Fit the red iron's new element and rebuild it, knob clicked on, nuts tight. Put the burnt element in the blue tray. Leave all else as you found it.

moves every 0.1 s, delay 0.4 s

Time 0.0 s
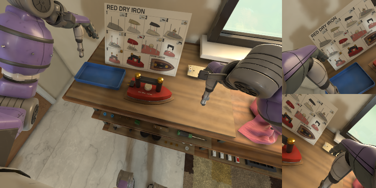C558 R554590316500600500528500596096t515488623i521606624m504606625r487607622e605564249 L448580362500600500472500404096t515512623i521394624m504394625r487393622e413579290 E516558

hold
B500499499
B500495498
B500490496
B500485493
B500481490
B500477488
B500472487
B500468485
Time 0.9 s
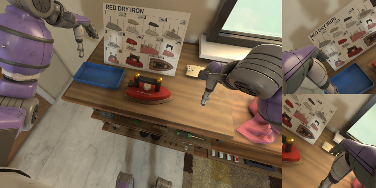C558 R554590316500600500528500596096t515488623i521606624m504606625r487607622e606564249 L448580362500600500472500404096t515512623i521394624m504394625r487393622e413579290 E516558

B500466484
B500464483
B500462482
B500461482
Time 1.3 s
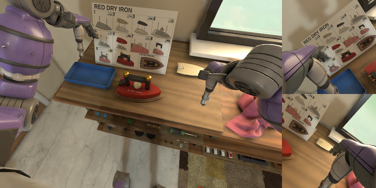C558 R554590316500600500528500596096t515488623i521606624m504606625r487607622e606564249 L448580362500600500472500404096t515512623i521394624m504394625r487393622e413579290 E516558

B500460481
B500461481
B500462481
B499464482
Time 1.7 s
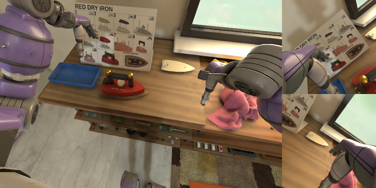C558 R554590316500600500528500596096t515488623i521606624m504606625r487607622e605564249 L448580362500600500472500404096t515512623i521394624m504394625r487393622e413579290 E516558

B499464483
B500467485
B500471486
B500475487
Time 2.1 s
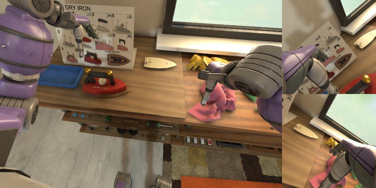C558 R553590316500600500528500596096t515488623i521606624m504606625r487607622e605564249 L448580362500600500472500404096t515512623i521394624m504394625r487393622e412579290 E516558

B500479490
B500483492
B500487494
B500493496
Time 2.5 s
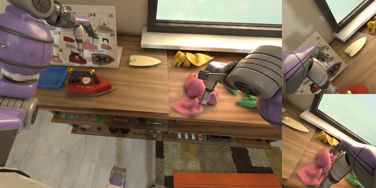C558 R553590316500600500528500596096t515488623i521606624m504606625r487607622e605564249 L448580362500600500472500404096t515512623i521394624m504394625r487393622e412579290 E516558

hold
hold
hold
hold
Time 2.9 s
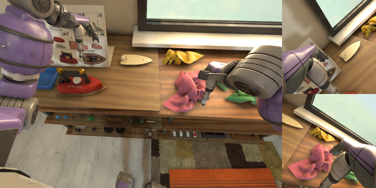C558 R553590316500600500528500596096t515488623i521606624m504606625r487607622e605564249 L448580362500600500472500404096t515512623i521394624m504394625r487393622e412579290 E516558

hold
L500499500
R500499500
Re501504504 L500499500e500503504
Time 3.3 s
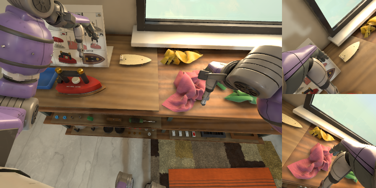C558 R554590316500600500528500596096t515488623i521606624m504606625r487607622e605564249 L448580362500600500472500404096t515512623i521394624m504394625r487393622e413579290 E516558

R500499500e501508507 L500499500e500506507
Re501512509 Le500509510
Re501511510 Le500508511
R500499500e500513512 Le500510513
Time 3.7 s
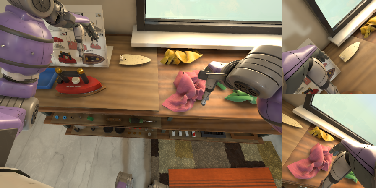C558 R554589316500600500528500596096t515488623i521606624m504606625r487607622e605564249 L448579362500600500472500404096t515512623i521394624m504394625r487393622e413579290 E516558

Re500514513 Le500510514
Re500515514 Le500511515
Re499515514 Le501510515
Re499515514 Le501510515
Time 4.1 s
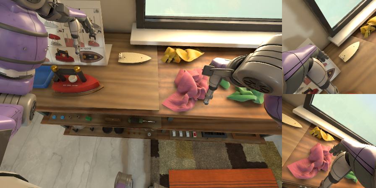C558 R553583314500600500528500596096t515488623i521606624m504606625r487607622e605561250 L448573359500600500472500404096t515512623i521394624m504394625r487393622e412576291 E516558

Re499513514 Le501509514
Re499512514 L500500500e501509514
R500500500e498512514 Le501509514
Re500509513 Le499507512
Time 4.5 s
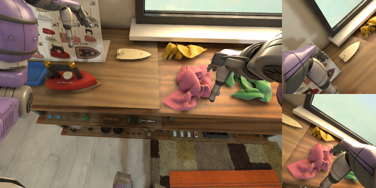C558 R552574311500600500528500596096t515488623i521606624m504606625r487607622e604558252 L447564357500600500472500404096t515512623i521394624m504394625r487393622e412571294 E516558

Re503502510 L500500500e495503509
R500500500e504498507 Le493501506
R500501500e504497504 L500501500e493500504
Re503498502 Le495500502
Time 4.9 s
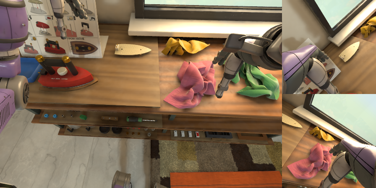C558 R551565309500600500528500596096t515488623i521606624m504606625r487607622e603555256 L446555355500600500472500404096t515512623i521394624m504394625r487393622e411566298 E516558

hold
hold
hold
hold
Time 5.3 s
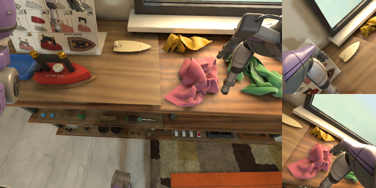C558 R551559308500600500528500596096t515488623i521606624m504606625r487607622e604549258 L446549353500600500472500404096t515512623i521394624m504394625r487393622e409561300 E516558

E504497
E524486
E554468
E582452
E591446
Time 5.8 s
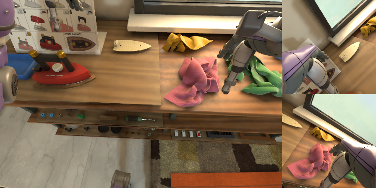C558 R551559308500600500528500596096t515488623i521606624m504606625r487607622e604548258 L446549353500600500472500404096t515512623i521394624m504394625r487393622e408561300 E516558

E577454
hold
hold
hold
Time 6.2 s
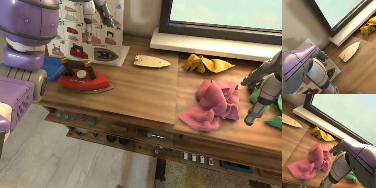C551 R565561292500600500549500587096t515488623i521606624m504606625r487607622e606550233 L473551360500600500451500413096t515512623i521394624m504394625r487393622e424563316 E528550

hold
hold
hold
hold
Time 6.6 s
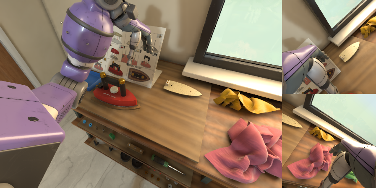C543 R576563275500600500566500575096t515488623i521606624m504606625r487607622e603552208 L500553361500600500434500425096t515512623i521394624m504394625r487393622e443565328 E541543

hold
Li501500500r500505501
Lm501500500r500528499
Li502500500m502500500r501560478
Lr502560452
Lr504536447
Lr502508469
Lr500501490
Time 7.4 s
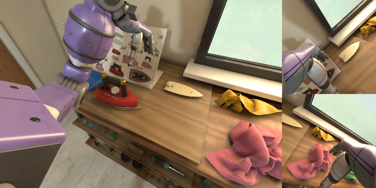C543 R576563275500600500566500575096t515488623i521606624m504606625r487607622e603552208 L500553361500600500434500425096t515512623i522395624m504394625r487401623e444565328 E541543

Lr500500496
R505500498e503496493 L497498500t500496501i501507501m500504500
R515498492e508486477 L491493499500501500500t500490501i501513501m500510500e487491502
R526495486e510477460 L482494498500503500500t500489501i500514501m500512500e470487499
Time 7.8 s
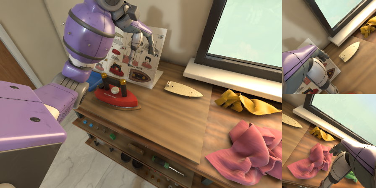C543 R576563275500600500566500575096t515488623i521606624m504606625r487607622e603552208 L500553361500600500434500425096t515512623i523394624m506394625r490460570e444565328 E541543

R533493481e507477451 L469505497500504500500t500488500i500512500m500512500e448489487
R534493481e502485455 L462520496500505500500t500488500i500512500m500512500e436495475
R528495485e499492465 L463531496500506500500t500487500i500511500m500512500e439500467
R520497490 L471534496500506500500t500486500i500511500m500512500e457508468
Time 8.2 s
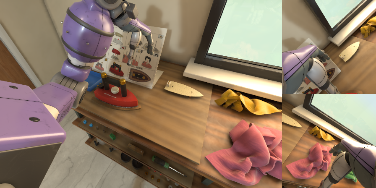C543 R578562274500600500566500575096t515488623i521606624m504606625r487607622e605550204 L499552361500600500433500426093t515508624i524402625m506398625r490460567e442563328 E541543

R510498495 L481531498499504500500t500488500i500511500m500512500e478515475
L490525499499503500500t500490500i500505500m500511500
L496514500t500498500i500505500m500505500
Lt500498500i500502500m500504500
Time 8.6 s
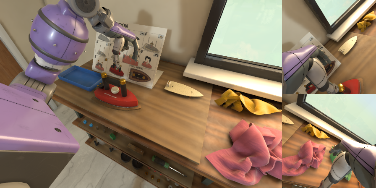C543 R591560266500600500566500575096t515488623i521606624m504606625r487607622e606543186 L485558360500600500428500430062t515493624i524417626m506413625r490460566e419561320 E541543

Lm500501500
Lt501488498i499506499m500507498r500500498
L501504500t500497500i500501500m501501500r500500499
L502515499t500496499i500503499m500503499
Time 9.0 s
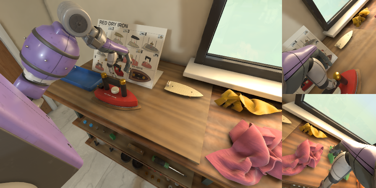C543 R594559265500600500566500575096t515488623i521606624m504606625r487607622e606542183 L480568359501600500425500434039t515481624i524426626m506427625r490460566e413567313 E541543

L503523499500500501500t499503501i500497500m500498501r500500501
L502522500i500498500
L501516500500508500500
L500508500500527500500t500501500
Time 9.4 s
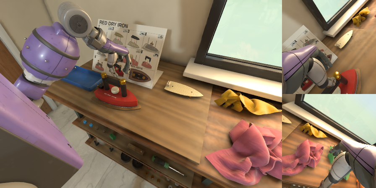C543 R594559265500600500566500575096t515488623i521606624m504606625r487607622e606542183 L480569359500600500425500434028t516474623i523431625m506431624r490460565e413567313 E541543

L500503500500543500500
L500500500500549500500e505486515
L500500500500551500500
L500500500500552499500
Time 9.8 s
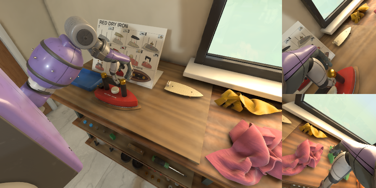C543 R594559265500600500566500575096t515488623i521606624m504606625r487607622e606542183 L481577359500600500423500437033t515477624i523429625m506429625r490460566e413571309 E541543

L500499500500553499500e512469526
L500500500500552500500e514464527
R501500500 L499500500500550500500e520468526
L500500500500551500500e527475523
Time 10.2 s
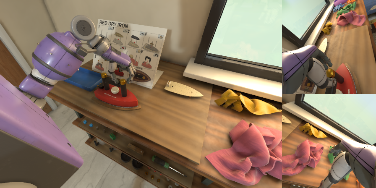C543 R594559265500600500566500575096t515488623i521606624m504606625r487607622e606542183 L481578359499600500400499497034t515478624i523429625m506429625r490460566e415566315 E541543

L500500500501548500500e527475521
L501500500501539500500e519471516
L500500500500532500500e513468512
L500500500500529500500t500499500m500501500e510465509
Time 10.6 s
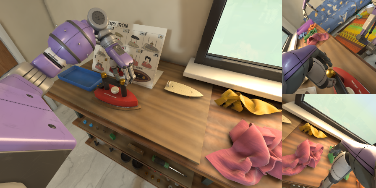C543 R594559265500600500566500575096t515488623i521606624m504606625r487607622e606542184 L481577359500600500425500566034t515478624i523429625m506429625r490460566e421553325 E541543

L500501500500530500500t500495500i500504500m500505500e511466507
R500500500 L500501500500531500500e515468507
L499500500500531501500t500496500i500504500m500505500e515469505
L499500500500525501500t500496500i500504500m500505500e511476502
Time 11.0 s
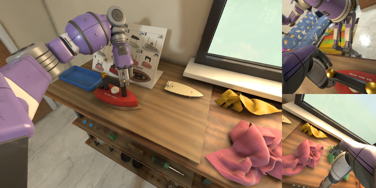C543 R594559265500600500566500575096t515488623i521606624m504606625r487607622e606542183 L481577359500600500474500597034t515478624i523429625m506429625r490460566e430542332 E541543

L499500500t500496500i500504500m500505500
L499500500500504500500t500501500i500504500m500505500
Li500504500m500505500
Li500504500m501500500
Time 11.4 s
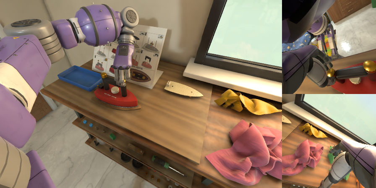C543 R594559265500600500566500575096t515488623i521606624m504606625r487607622e606542183 L481577359501600500517500599025t515473624i523433625m506434625r490460566e435528335 E541543

Li500504500
Li500505500
Lt500492498i500503499m499505498r500500499
L500501500500497500500t501484496i499506497m499509497r500500497
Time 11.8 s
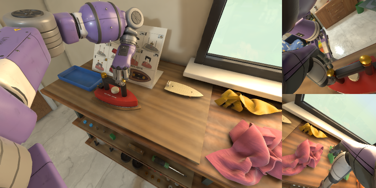C543 R594559265500600500566500575096t515488623i521606624m504606625r487607622e606542183 L481577359501600500529500596021t515474625i523437625m506439626r490460566e437525335 E541543

L501501501500486500500t502477493i498509496m499512495
L501500500500476500500t502479494r500500497
L500500500500481500500t501486496i499507498m500508497r500500497
hold
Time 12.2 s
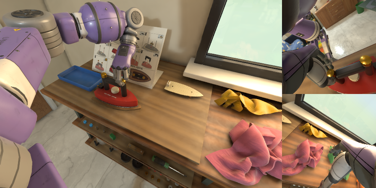C543 R594559265500600500566500575096t515488623i521606624m504606625r487607622e606542184 L481577359500600500529500596020t515474624i524440626m507438625r490460566e437525335 E541543

Lr500500497
Lr500499497
hold
Lr500499497
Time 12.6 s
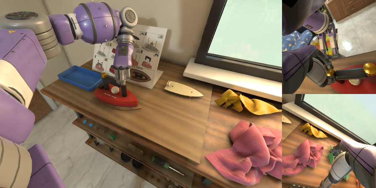C543 R594559265500600500566500575096t515488623i521606624m504606625r487607622e606542183 L481577359500600500506500600016t515472624i524440625m506440625r490460562e434526334 E541543

L500500500500499500500
L500500500500484500500t502487497i498506498m499508497r500499498
L500500500500463500500t502488497m499507497e475499491
L500500501501449500500r500498499
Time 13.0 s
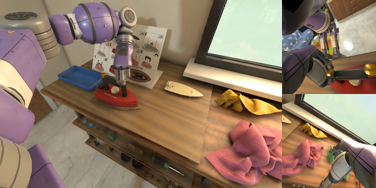C543 R594559265500600500566500575096t515488623i521606624m504606625r487607622e606542183 L481577359500600500505500600017t515472624i524440625m507440625r490459559e434526334 E541543

L500500501500445500500t502486497m500508497
L499500501500444499500t502485496i499507498
L499500501500443499500t502483495i499508497m500509496
L499500501500444500500
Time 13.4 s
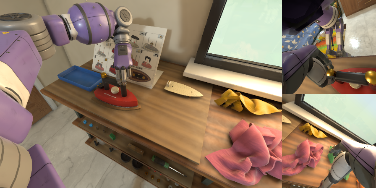C543 R594559265500600500566500575096t515488623i521606624m504606625r487607622e606542183 L481577359500600500480500598017t515472624i524440625m506440625r490458556e429526333 E541543

L499500501500444500500
L499500501500445499500m499510496
L499500501501447499500
L499500500501449499500
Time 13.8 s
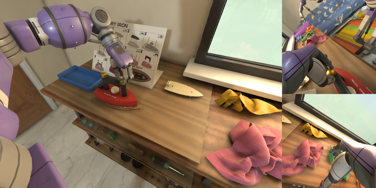C543 R594559265500600500566500575096t515488623i521606624m504606625r487607622e606542184 L481577359499600501417499556017t515471624i524440625m506440626r490457555e412528324 E541543

Re500500499 L499500500501450500500e488504485
L499500500500452500500
L499500500500451500500
L499501500500450500500
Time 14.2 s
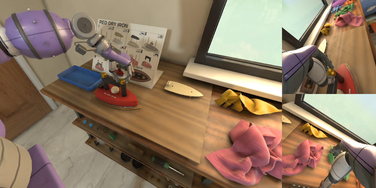C543 R594559265500600500566500575096t515488623i521606624m504606625r487607622e606542184 L481577359499600500401499483016t515471624i524439625m506440625r490457555e399530312 E541543

L500500500501447500500t503485496
L500500500501446501500
L500500500500445501500
L500500500500444501500e544493536
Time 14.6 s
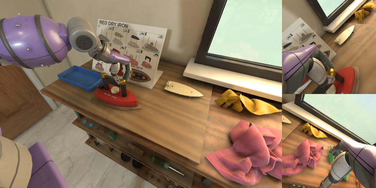C543 R594559265500600500566500575096t515488623i521606624m504606625r487607622e606542183 L481577359500600499436499424016t515471624i524439625m506439626r490457555e397531309 E541543

L500500500500444501500
L500500500500443502500e548493530
Re500502502 L501501500500446502500e545485523
Re500501502 L501500500500449502500t501487497i498506499m500507497e540474516
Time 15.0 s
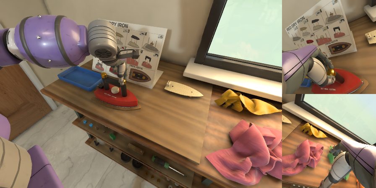C543 R594559265500600500566500575096t515488623i521606624m504606625r487607622e606542184 L481577359501600499507499400016t515471624i524440625m506440625r490456555e407529320 E541543

L501499500500467501500t500495499i499502500m500503499e526475508
Lt500501500i500499500m500499500
Lt501501500
L500501500500504501500t501502500i501498500m500499500e499495499
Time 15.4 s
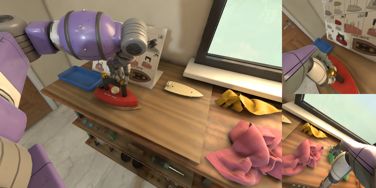C543 R594560265500600500566500575096t515488623i521606624m504606625r487607622e606543184 L480577359501600499575499434016t515471624i524440625m506440625r490456555e425526331 E541543

L500501500500522501500t501502500i500498500m500498500e489496495
L501500500500543500500t501505500i500494500m500494500r500501501
L500499500500555499500t500505500i500493500m500490499r500502505
L499500500500559500500t500502500i500494500r500503506
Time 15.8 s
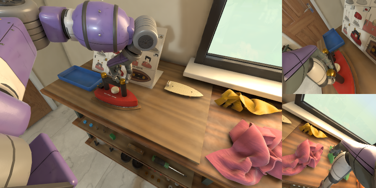C543 R594559265500600500566500575096t515488623i521606624m504606625r487607622e606542184 L481577359501600500591499458020t514473624i524438625m506438626r490456555e432519333 E541543

L500500500500559500500m501496500r500503507
L500500500500559500500r500501505
L500499500500559499500r500500504
L499499500500559499500m500501500
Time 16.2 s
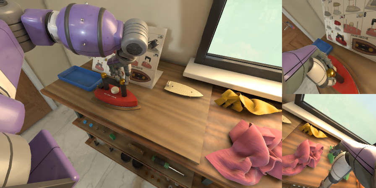C543 R594559265500600500566500575096t515488623i521606624m504606625r487607622e606543184 L481577359500600499560499420029t516477624i524433625m506433626r490458557e422521329 E541543

L499500500501556499500
L499500501501553498500r500500501
L500500501500551498500
L500499501499550499500
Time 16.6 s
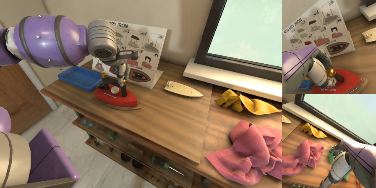C543 R594559265500600500566500575096t515488623i521606624m504606625r487607622e606543183 L481577359499600499481499402033t516477624i524430625m507429625r490460564e403530316 E541543

L500499501499550500500
L500499501500553500500
L500500501500555499500
L500500500499557499500
